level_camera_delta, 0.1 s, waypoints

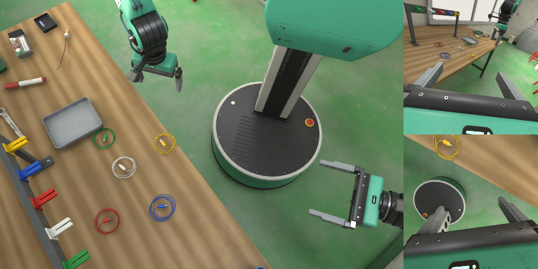R -121 731 502, 0 100 -1, -96 0 27, 110. L 276 664 167, -92 19 35, 34 -6 94, 110. Camera 871, 0 91 41, 100 -1 0

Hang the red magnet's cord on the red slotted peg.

R485504480498497501500 L500500500500500500500
